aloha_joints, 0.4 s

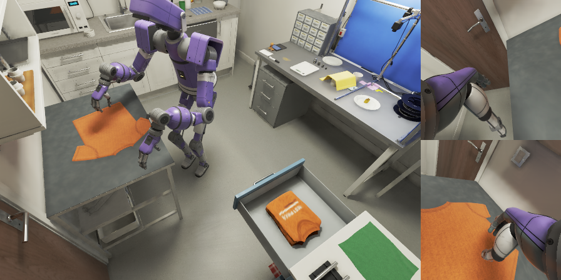R joints 29 32 0 127 26 -90 20, 460 -267 147, 5 0 -100, 100 -2 5, 44, tips 15 17 124, 21 76 126, 4 76 126, -13 76 122. L joints 49 19 -11 101 16 -88 14, 566 211 129, 0 0 -100, -100 0 0, 96, tips 15 12 123, 21 -106 124, 4 -106 125, -13 -107 122. Torso joints 469. Base. Camera 926 815 973, -55 -37 -75, -56 83 0
[0.852, 0.331, -0.193, 1.768, 0.286, -1.535, 0.243, 1.00, 0.015, 0.012, 0.123, 0.021, -0.106, 0.124, 0.004, -0.106, 0.125, -0.013, -0.107, 0.122, 0.510, 0.566, -0.006, 2.213, 0.456, -1.579, 0.345, 0.46, 0.015, 0.017, 0.124, 0.021, 0.076, 0.126, 0.004, 0.076, 0.126, -0.013, 0.076, 0.122, 0.469, 0.000, 0.000, 0.000]

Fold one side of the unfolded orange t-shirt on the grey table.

[0.850, 0.331, -0.192, 1.771, 0.287, -1.534, 0.244, 1.00, 0.015, 0.012, 0.123, 0.021, -0.106, 0.124, 0.004, -0.106, 0.125, -0.013, -0.107, 0.122, 0.510, 0.566, -0.007, 2.214, 0.455, -1.580, 0.345, 0.45, 0.015, 0.017, 0.124, 0.021, 0.076, 0.126, 0.004, 0.076, 0.125, -0.013, 0.076, 0.122, 0.469, -0.027, -0.051, -0.130]
